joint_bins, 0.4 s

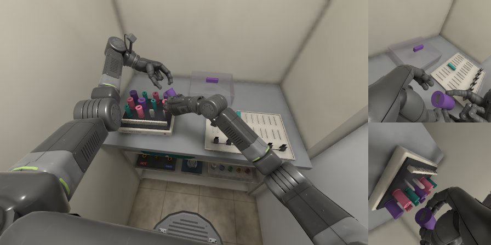R joints 43 7 -50 86 54 -44 -117, 552 135 184, 87 44 -23, -49 78 -38, 31, tips 15 23 124, 24 70 125, 6 70 125, -10 42 56, -22 42 51. L joints 65 12 7 36 53 -101 -11, 593 185 229, -49 -61 -62, -85 50 17, 46, tips 15 -16 125, 23 -78 126, 6 -77 125, -10 -41 66, -21 -39 59. Torso joints 396. Base. Head 9 51. Camera 69 14 642, 62 10 -78, 16 -99 0

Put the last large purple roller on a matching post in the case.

128 128 128 129 128 128 128 45 128 128 128 128 128 128 128 128 128 128 128 128 128 128 128 128 128 128 128 128 128 128 121 128 128 128 128 128 128 128 128 128 128 128 128 128 128 128 128 128 128 128 128 128
